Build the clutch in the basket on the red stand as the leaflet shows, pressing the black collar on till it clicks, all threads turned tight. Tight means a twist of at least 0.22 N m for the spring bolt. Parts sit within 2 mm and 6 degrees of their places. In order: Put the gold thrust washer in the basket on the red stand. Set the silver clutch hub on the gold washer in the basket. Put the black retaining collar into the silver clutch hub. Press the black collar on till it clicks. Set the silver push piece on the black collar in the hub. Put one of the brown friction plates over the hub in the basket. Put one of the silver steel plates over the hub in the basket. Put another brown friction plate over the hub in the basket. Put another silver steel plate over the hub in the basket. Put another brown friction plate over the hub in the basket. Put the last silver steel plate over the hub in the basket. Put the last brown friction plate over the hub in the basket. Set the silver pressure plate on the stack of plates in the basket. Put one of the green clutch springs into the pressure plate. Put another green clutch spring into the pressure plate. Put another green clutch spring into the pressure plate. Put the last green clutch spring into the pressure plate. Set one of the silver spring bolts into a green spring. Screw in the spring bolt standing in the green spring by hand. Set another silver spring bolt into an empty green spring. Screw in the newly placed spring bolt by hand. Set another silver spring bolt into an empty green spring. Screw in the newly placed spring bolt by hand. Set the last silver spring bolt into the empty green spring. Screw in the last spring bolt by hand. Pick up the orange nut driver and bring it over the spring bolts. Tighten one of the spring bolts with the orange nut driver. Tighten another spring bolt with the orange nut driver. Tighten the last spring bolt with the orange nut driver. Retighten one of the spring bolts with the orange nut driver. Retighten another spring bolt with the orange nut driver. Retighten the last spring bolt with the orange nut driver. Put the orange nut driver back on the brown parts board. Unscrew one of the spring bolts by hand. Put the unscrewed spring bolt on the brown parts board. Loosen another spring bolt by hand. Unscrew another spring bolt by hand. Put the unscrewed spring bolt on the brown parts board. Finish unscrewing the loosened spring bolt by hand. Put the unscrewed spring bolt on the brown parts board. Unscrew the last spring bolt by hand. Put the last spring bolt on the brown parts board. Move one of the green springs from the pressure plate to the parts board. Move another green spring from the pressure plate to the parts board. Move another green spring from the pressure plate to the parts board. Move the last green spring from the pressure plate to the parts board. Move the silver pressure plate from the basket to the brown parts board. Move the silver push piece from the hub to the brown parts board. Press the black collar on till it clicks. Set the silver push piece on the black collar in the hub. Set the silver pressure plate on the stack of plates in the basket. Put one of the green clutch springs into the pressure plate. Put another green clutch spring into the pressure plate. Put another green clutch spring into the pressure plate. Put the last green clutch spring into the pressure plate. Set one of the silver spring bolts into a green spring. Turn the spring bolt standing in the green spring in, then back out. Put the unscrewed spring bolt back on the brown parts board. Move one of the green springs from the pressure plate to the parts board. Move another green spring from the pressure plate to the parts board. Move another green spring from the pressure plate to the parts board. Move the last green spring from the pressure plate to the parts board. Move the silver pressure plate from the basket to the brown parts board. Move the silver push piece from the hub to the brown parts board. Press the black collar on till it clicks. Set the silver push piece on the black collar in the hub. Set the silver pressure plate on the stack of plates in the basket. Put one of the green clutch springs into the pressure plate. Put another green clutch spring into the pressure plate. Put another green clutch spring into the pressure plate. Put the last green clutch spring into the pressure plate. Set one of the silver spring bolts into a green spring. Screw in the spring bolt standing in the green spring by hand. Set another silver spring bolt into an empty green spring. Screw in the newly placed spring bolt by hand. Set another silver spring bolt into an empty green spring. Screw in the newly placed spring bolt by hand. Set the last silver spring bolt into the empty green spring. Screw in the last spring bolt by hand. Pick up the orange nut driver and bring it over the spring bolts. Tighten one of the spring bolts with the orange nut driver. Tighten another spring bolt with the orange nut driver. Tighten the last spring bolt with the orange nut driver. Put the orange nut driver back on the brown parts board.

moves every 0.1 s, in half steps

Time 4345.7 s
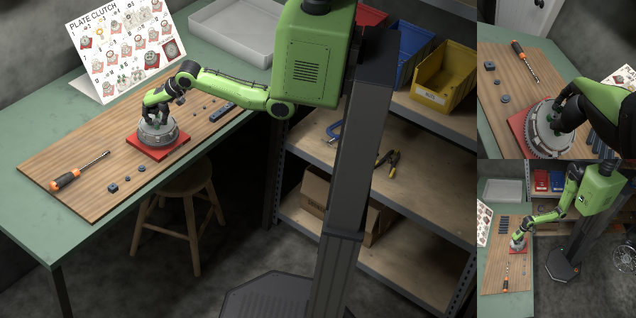C543 R451831651501600504403500522010t508530625i523565626m507544573r490541564e545790629

Rt489507500i509494500m500501502
Rt496507500i504494500r500500502
Rt502508499i498493499
Rt505508499i496493499m500500501
Rt506504500i496495499r500500501
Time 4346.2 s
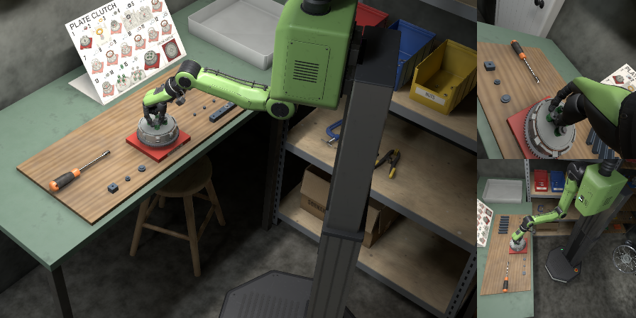C543 R451831651501600504403500522000t503538625i527556626m507544575r490541567e545790629

Ri497497499
Rt506502500i497497499
Ri496498499m500500501
Rt508502499i496498498
Rt509502499i495498498
Rt510503499i495497499
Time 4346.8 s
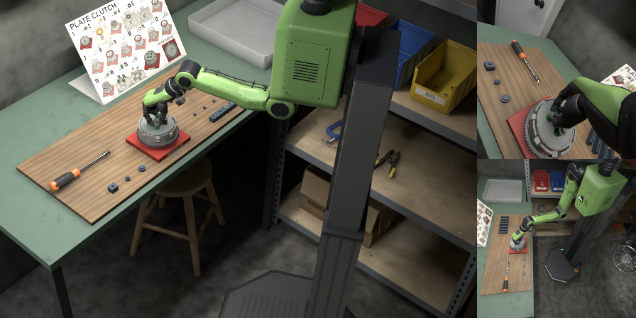C543 R451831651501600504403500522002t507535625i521560626m507544576r490541567e545790629

Rt509504499i495496499
Rt508505499
Rt504500500i497500500
Rt503497500i499503500
Rt501496499i499505499
